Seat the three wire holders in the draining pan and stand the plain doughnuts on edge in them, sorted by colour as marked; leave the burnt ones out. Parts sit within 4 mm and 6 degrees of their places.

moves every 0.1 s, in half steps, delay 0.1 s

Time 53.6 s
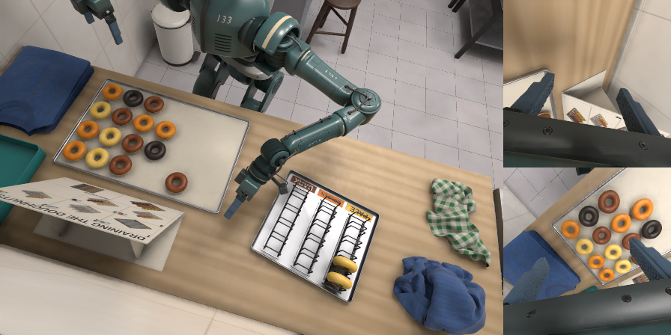C564 R406658431500600500579500438110e383616501 L498706316452571449460430441086e589662376

L380508550474546475500e425500437
L381506549474546475500e417500441
L381504549472548477500e407498446
L381506549471548478500e402496452
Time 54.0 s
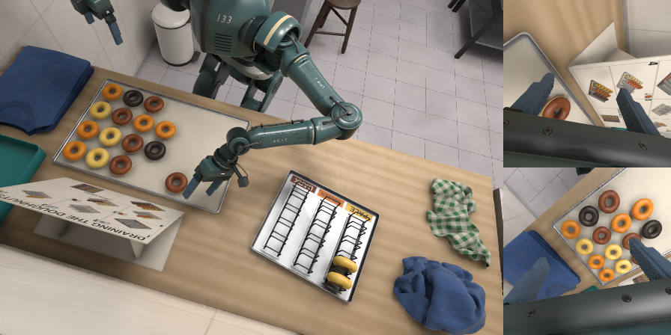C564 R406658431500600500579500438110e383616501 L471708327448571453431432475086e571662363

L380506550471548478500
L381506549471546478500
L381506549470546480500
L380506550469546482500
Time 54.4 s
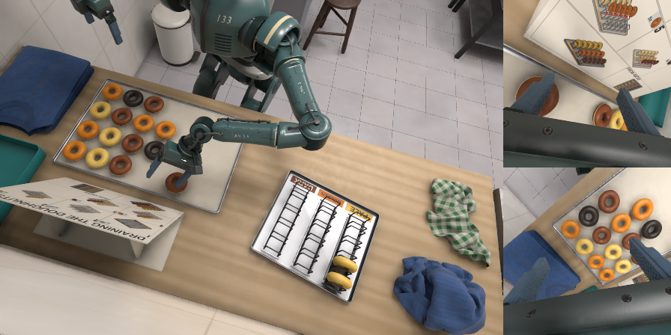C564 R406658431500600500579500438110e383616501 L444709338443570457418445517086e546661356

L381504549469546482500e386484496
L380504550469546482500e383480506
L381506552469546482500
L382510550467546483500
